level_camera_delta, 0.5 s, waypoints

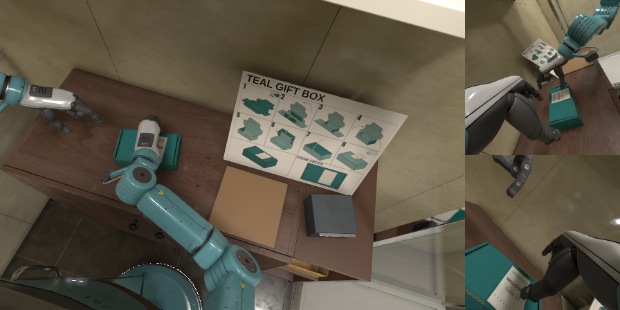R -162 683 380, 3 87 49, 5 -49 87, 54, tips 18 -2 124, 15 89 126, 6 44 74. L -331 619 364, 24 97 -7, -94 21 -28, 47, tips 15 -4 124, 15 -89 125, 6 -43 74. Base. Camera 797, 8 90 43, 100 -8 0

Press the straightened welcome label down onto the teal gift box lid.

R579461462483497508494t497507500m500500501 L500500500500500500501t500500500i500500500m500500500 B500500500
